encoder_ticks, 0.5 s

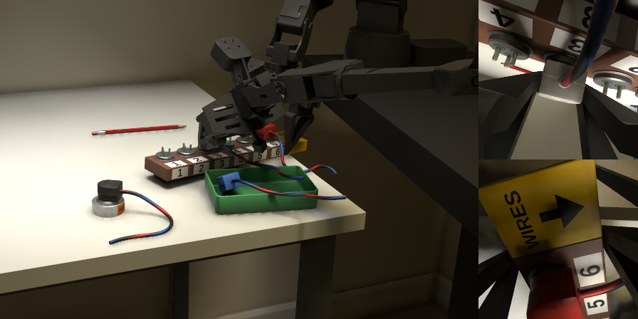R joints 42 21 121 -4 28 18, 347 -223 18, 14 8 -99, -47 89 0, 60. L joints 56 69 35 8 22 -10, 474 -162 55, 41 -70 -59, 86 50 0, 28. Camera 698 930 451, -23 -90 -36, -97 23 3
2524,2291,3430,2000,2368,2248,60,2685,2836,2448,2139,2301,1937,28

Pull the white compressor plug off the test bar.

2524,2291,3430,2000,2368,2248,55,2673,2836,2448,2252,2308,1848,23
